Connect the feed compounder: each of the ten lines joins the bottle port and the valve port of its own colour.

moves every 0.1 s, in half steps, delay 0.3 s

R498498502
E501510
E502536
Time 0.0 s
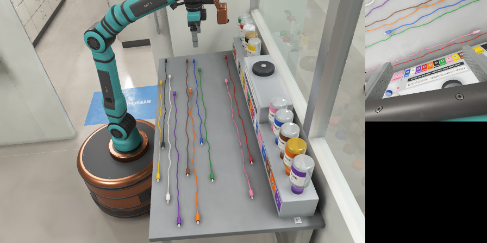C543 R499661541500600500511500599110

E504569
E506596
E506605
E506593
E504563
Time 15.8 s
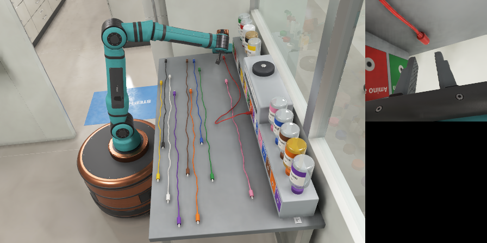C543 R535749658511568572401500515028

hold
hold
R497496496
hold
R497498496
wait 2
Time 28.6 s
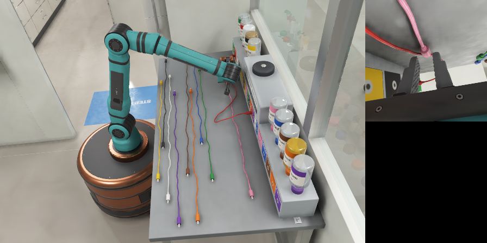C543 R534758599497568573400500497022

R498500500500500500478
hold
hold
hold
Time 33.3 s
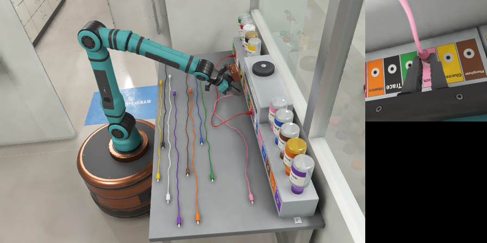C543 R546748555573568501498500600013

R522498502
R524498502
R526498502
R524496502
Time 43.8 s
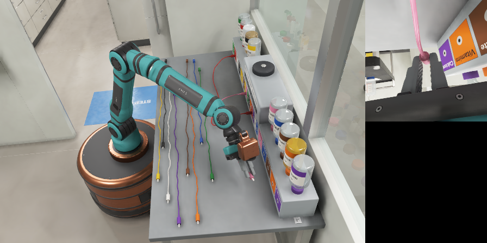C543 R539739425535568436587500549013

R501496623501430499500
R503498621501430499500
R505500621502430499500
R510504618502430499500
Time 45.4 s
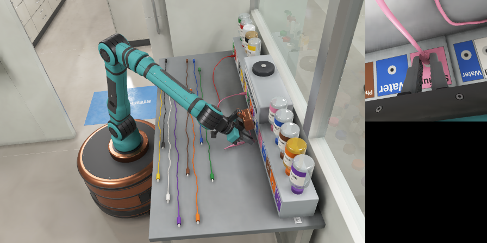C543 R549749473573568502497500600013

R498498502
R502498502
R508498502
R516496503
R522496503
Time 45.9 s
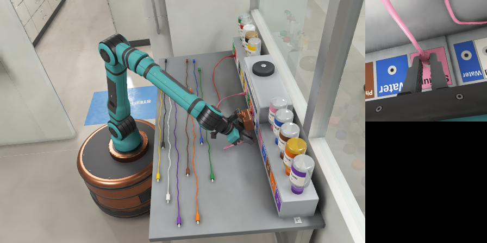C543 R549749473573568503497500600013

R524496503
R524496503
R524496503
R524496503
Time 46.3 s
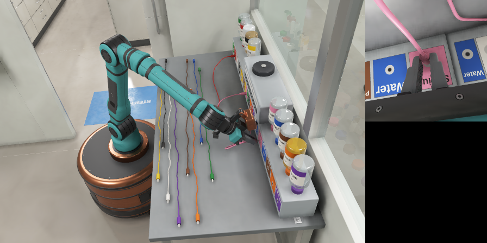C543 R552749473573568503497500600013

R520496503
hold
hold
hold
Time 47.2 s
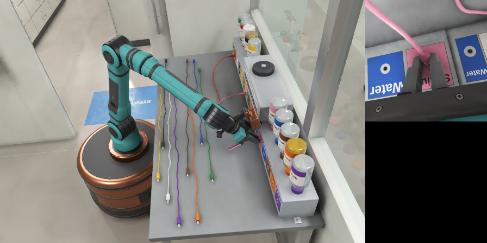C543 R555749473572569503497500600013

hold
R496496504500500500510
R498496504500500500509
hold
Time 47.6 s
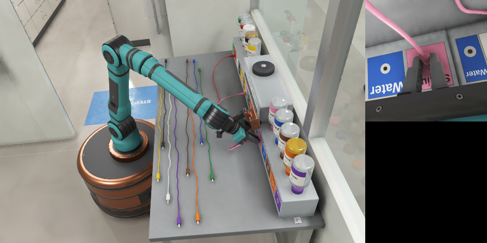C543 R555749473573568502497500600013

hold
hold
hold
R496494502
R486484502
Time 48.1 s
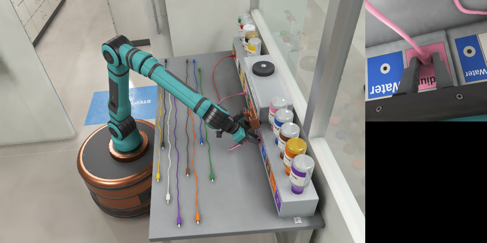C543 R555749473573568502497500600022

R472470501500502500500
R444450500500508500500
R416432497500514500500
R386418496500522498500
R366414494500530500500
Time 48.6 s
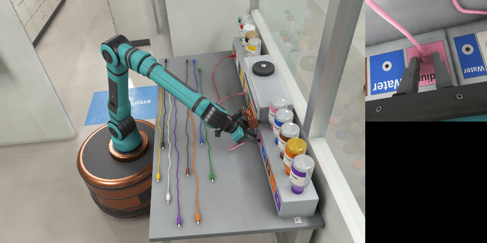C543 R552747473573568502497500600022

R364422486500542500500
R370434477500556500500
R393454469500564500500
R413470463498570502500
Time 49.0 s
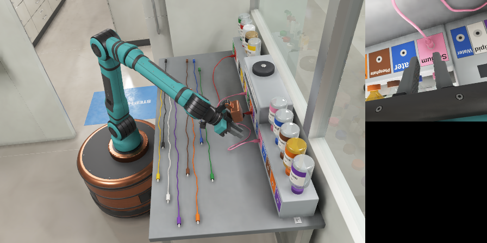C543 R535735472573568493510499600022

R432484462499570502500
R445490460498570501500
R456498460497570499500
R462502460497568499500
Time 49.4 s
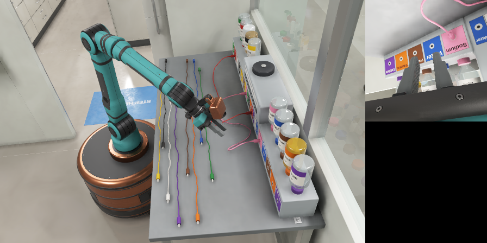C543 R518728467566569470543499591022

R467508459497568500500
R468516458497570500500
R470528458498572499500
R470540456498572499500
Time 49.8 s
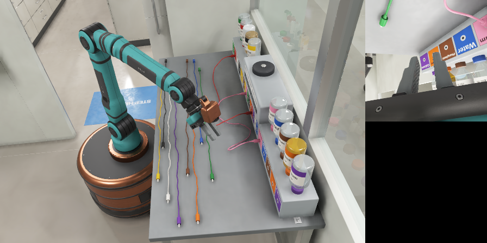C543 R511728461550569447573500569022

R474560457497570501500
R477578459497568501500
R484586465497556501500
R490584475498544501500
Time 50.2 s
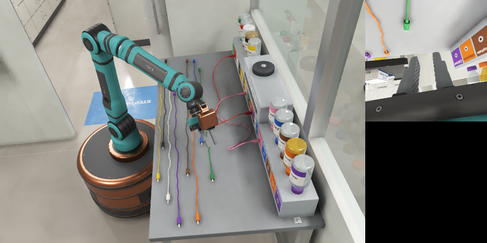C543 R506733454527569433593499537022

R494562485
R497534494500514500500
R496512500500506500500
R498502502
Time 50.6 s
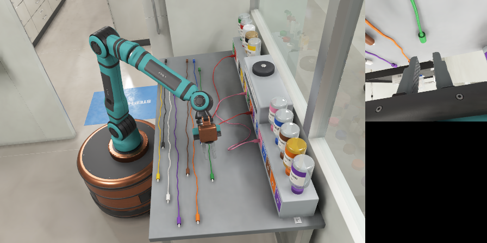C543 R503746448506568427600500508022

hold
hold
R500502494
R499506484
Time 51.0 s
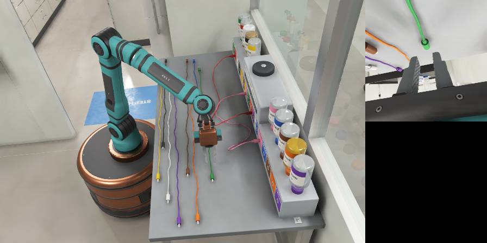C543 R503749448503568427600500504022

R499516470
R499526460
R500534456
R502538458
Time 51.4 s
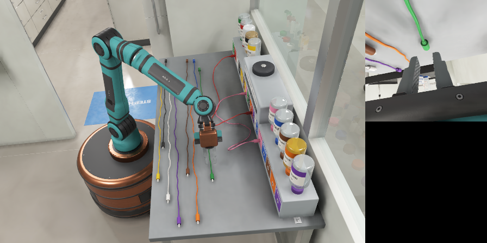C543 R503751446503568427600500504022

R501536468
R499528478
R498516490
hold
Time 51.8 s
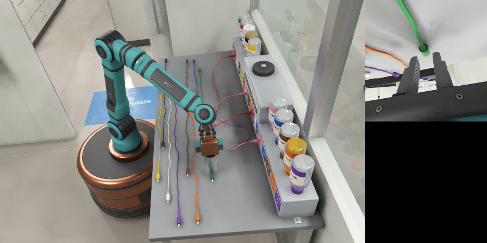C543 R504757439503568427600500504022

hold
hold
R498498502500500500478
hold
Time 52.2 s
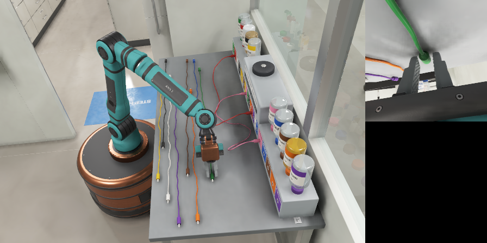C543 R504759437503568427600500504022

hold
hold
hold
hold
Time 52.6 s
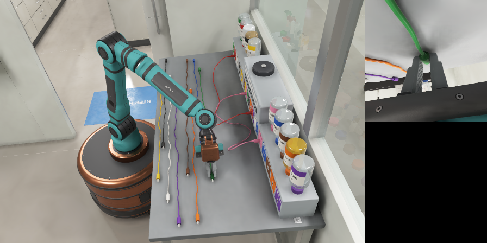C543 R504759437503568427600500504013

R500480504
R504458506500496500500
R513424515500484500500
R527400527500470500500
R543398549500452500500
R557412568498440498500
R569440585498432498500
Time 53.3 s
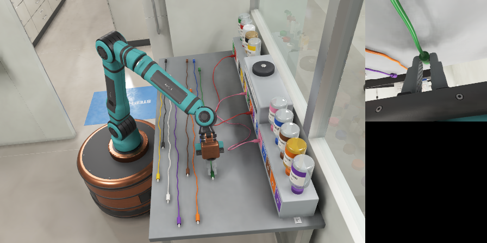C543 R504755438504568427600500506013

R574462596499428498500
R575478610501426498500
R573486626501426498500
R568490646501430498500
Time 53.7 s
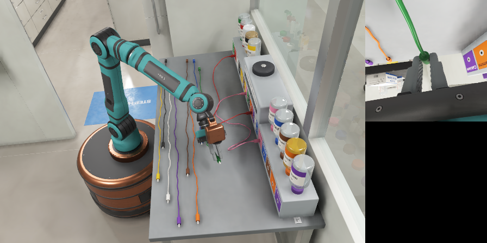C543 R513741447524568431594500534013

R561494666501432498500
R551494679501438499500
R540496686501444499500
R531496688502450499500
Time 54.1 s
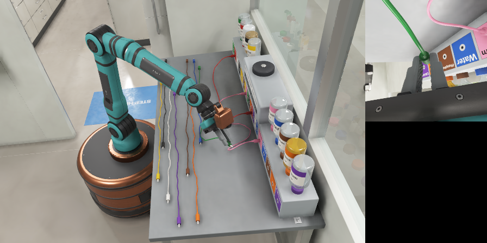C543 R524739465549568446574500567013

R526498689502454499500
R522498690502458499500
R522500690500458500500
R522504691500456500500
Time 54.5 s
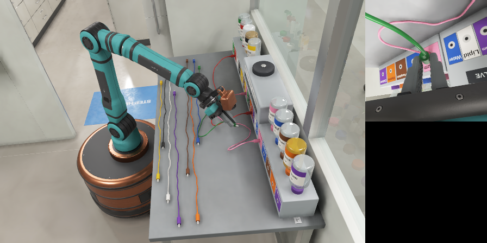C543 R532738493563568464549500587013

R526512686502454499500
R537528660502452501500
R547546625502452502500
R549556579502460500500
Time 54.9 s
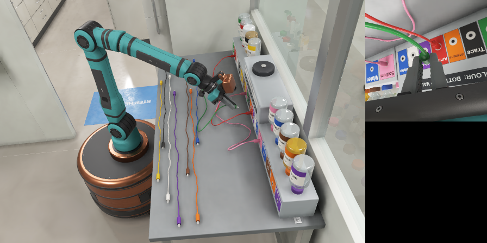C543 R536738522570568479528501596013

R544554542502472500500
R529538517
hold
R504508502
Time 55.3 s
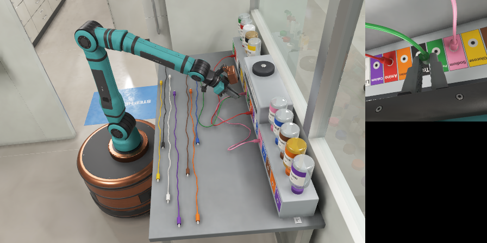C543 R543744544573568497504501600013

hold
hold
hold
hold
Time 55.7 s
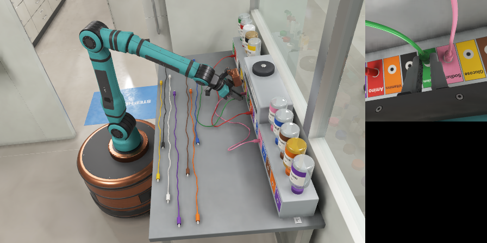C543 R546749546573568502497500600013

hold
hold
R498498500
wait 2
R504496500
R512496500
R518496501
R522498501
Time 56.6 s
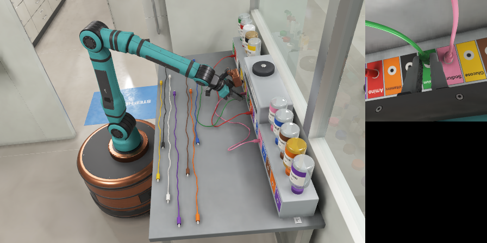C543 R547749546573568502497500600013

R524496501
R526498503
R524498503
R522498501500500498500
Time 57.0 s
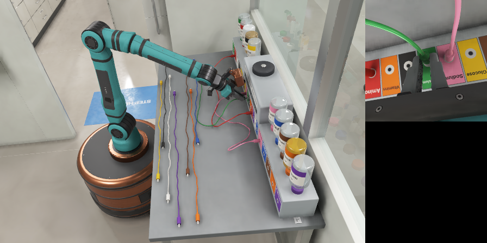C543 R550749546573568502497500600013

hold
R514498500
hold
hold
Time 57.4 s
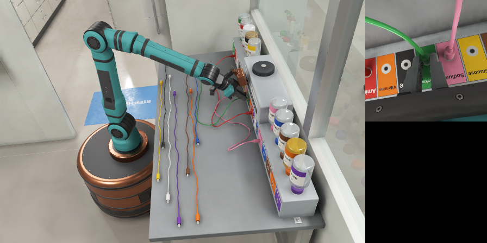C543 R552749546572569502497500600013

R502498500
R496498500
hold
R494498500
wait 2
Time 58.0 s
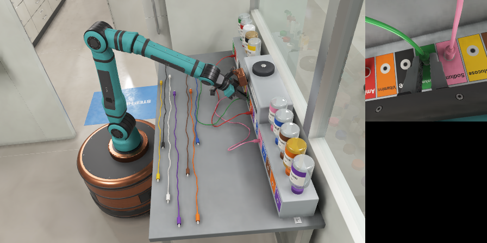C543 R553749546573568502497500600013

R496498500500500500510
R496498500500500500509
hold
R498498500
hold
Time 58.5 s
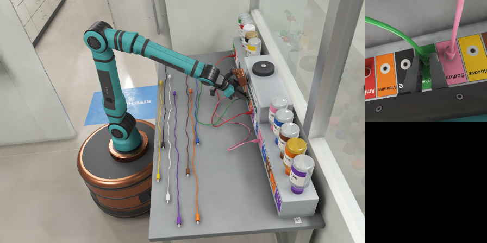C543 R553749546573568502497500600013

hold
hold
hold
R496494502
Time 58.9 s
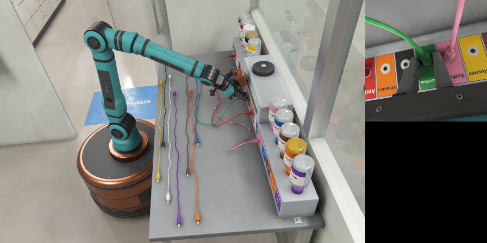C543 R552749546573568502497500600022

R486484502500498500500
R474472501500496500500
R450454498500492500500
R426440499500488500500
R398428499500482500500
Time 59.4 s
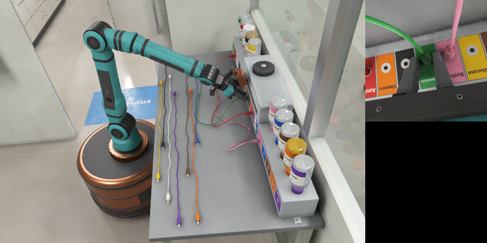C543 R551747546573568503496500600022

R377420506500476500500
R369424528500464500500
R372432559500452500500
R388448595500442500500
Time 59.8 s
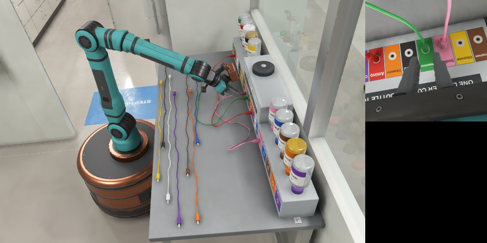C543 R537737546573568509488500599022

R405464619500436500500
R421478638499434502500
R435488648499432502500
R444494656502432501500
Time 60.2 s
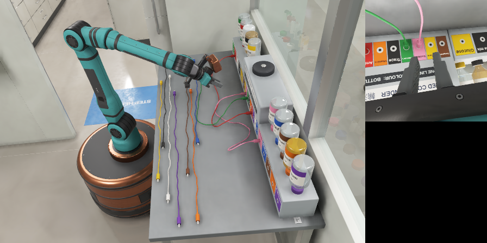C543 R519728557568568528461500592022

R451500659502432501500
R456506662502432501500
R460512661501430501500
R461520659501430502500
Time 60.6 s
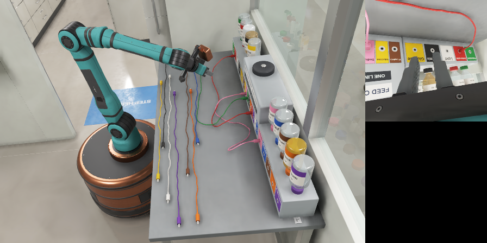C543 R509727581553568550431501572022

R462526656503430500500
R463540651503432501500
R465552644503432501500
R471570627501436502500
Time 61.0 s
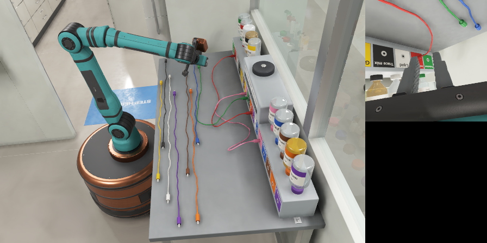C543 R503730606531569566409501542022

R476582607500442502500
R482584578500454500500
R488574549502466500500
R493550526502480500500
